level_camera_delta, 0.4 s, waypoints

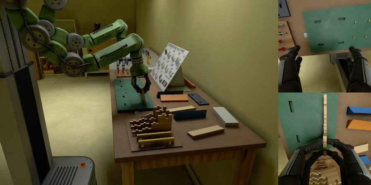R 18 380 976, 16 99 4, 97 -17 17, 2, tips 18 -8 146, 18 10 146, -18 10 146, -18 -8 146. L -123 331 1338, 0 100 0, 3 0 -100, 126, tips 18 74 147, 18 -74 147, -18 -74 147, -18 74 147. Base. Camera 1259, 0 37 93, 100 0 0

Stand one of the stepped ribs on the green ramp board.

R512505502498500513498t500530480i500456467m500458467r500542467 L500500500
